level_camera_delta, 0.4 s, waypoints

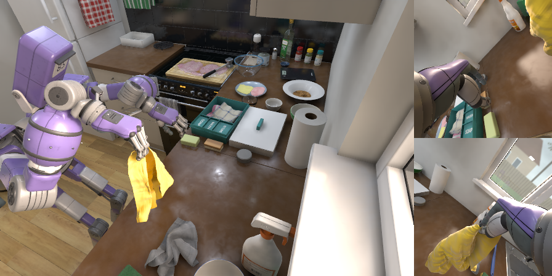R -191 431 449, 25 96 -8, 93 -26 -26, 0, tips 14 44 123, 22 50 126, 2 48 126, -12 47 122. L -148 581 697, 25 95 17, -91 17 37, 35, tips 15 -22 124, 21 -72 126, 4 -72 125, -13 -72 122. Base. Camera 754, -3 66 75, 100 5 0

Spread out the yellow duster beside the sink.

R501498502494482498500t507536479i497476487m503487493r500500500 L506501503484502507500t500500500i500500500m500500500r500500500 B500500500
